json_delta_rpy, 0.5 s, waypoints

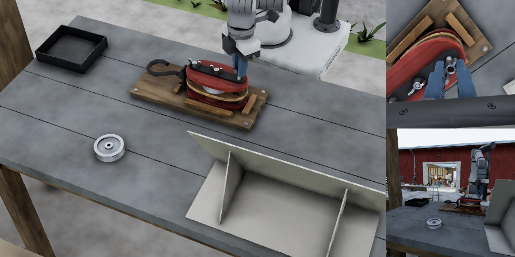R 436 99 965, 0 0 -100, 49 87 0, 14. Base. Camera 1413 615 1932, -56 -39 -73, -53 84 -4

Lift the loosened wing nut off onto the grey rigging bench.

{"arm": {"position": {"x": 33.9, "y": 66.6, "z": 15.7}, "rotation": {"roll": 0.1, "pitch": 0.4, "yaw": -15.3}, "grip": 0.06}, "base": {"forward": -0.6, "left": 0.0, "turn_left": 0.0}}
